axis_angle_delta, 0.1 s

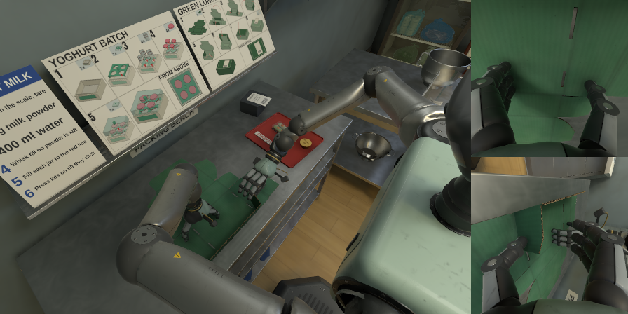R 477 -99 84, 4 83 -56, 2 56 83, 73, tips 0 -47 145, 23 44 146, 0 44 147, -23 44 147. L 567 93 18, 0 0 -100, 6 100 0, 119, tips 0 70 145, 23 -68 146, 0 -68 146, -23 -68 147. Base. Camera 174 314 886, 44 -49 -76, -77 -63 -4

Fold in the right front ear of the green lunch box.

right position: 0.7 3.4 0.0; rotation: 0.20 -0.89 -0.42 0.2; gripper: 7.2; thumb: 0.0 0.1 0.0; index: 0.0 0.1 0.0; middle: 0.0 0.0 0.0; ring: 0.0 0.0 0.0
left position: -0.2 0.3 -1.6; rotation: -0.31 0.74 -0.60 0.6; gripper: 10.5; thumb: 0.0 -1.1 0.3; index: 0.0 0.7 0.1; middle: 0.0 0.5 0.1; ring: 0.0 0.3 0.1
base: 0.0 0.0 0.0
